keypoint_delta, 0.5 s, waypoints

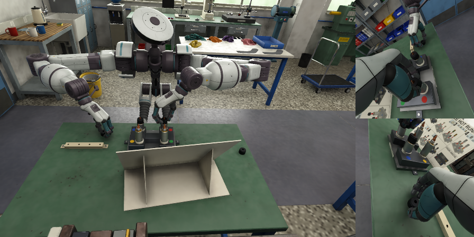R -349 692 813, 0 100 0, 81 0 -59, 39, tips 21 29 153, 34 88 155, 9 88 154. L -30 596 819, 0 100 -1, 94 0 34, 22, tips 22 -37 152, 33 -79 154, 9 -80 154. Base. Camera 717, 4 58 81, 100 -6 0

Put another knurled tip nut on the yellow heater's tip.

R500500500496500503503500497t500500500i500500500m500500500 L500500498483501472516501529t501481494i498511497m500511496 B500500500
